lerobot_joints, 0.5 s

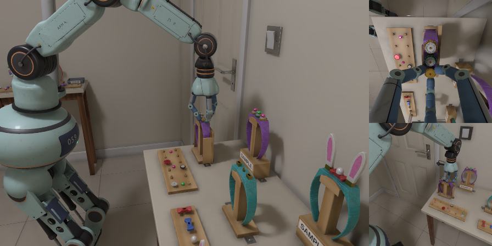R joints 2 40 76 0 55 10, 587 -21 172, 1 0 -100, 98 -20 1, 21, tips 0 -19 146, 16 9 146, -16 10 146. Torso joints 279. Base. Camera 596 -917 526, -8 92 -39, 100 9 -1
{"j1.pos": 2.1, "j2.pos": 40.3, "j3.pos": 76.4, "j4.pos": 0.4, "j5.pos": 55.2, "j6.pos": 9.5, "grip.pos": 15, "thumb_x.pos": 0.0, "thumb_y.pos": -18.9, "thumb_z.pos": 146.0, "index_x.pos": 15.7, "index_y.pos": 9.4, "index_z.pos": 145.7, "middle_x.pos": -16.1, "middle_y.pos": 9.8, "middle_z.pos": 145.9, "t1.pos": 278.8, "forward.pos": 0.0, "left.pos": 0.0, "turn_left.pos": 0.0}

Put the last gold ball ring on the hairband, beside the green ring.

{"j1.pos": 2.1, "j2.pos": 40.3, "j3.pos": 76.4, "j4.pos": 0.4, "j5.pos": 55.2, "j6.pos": 9.5, "grip.pos": 18, "thumb_x.pos": 0.0, "thumb_y.pos": -21.9, "thumb_z.pos": 146.0, "index_x.pos": 17.9, "index_y.pos": 11.0, "index_z.pos": 145.7, "middle_x.pos": -18.6, "middle_y.pos": 11.5, "middle_z.pos": 146.1, "t1.pos": 278.8, "forward.pos": 0.0, "left.pos": 0.0, "turn_left.pos": 0.0}
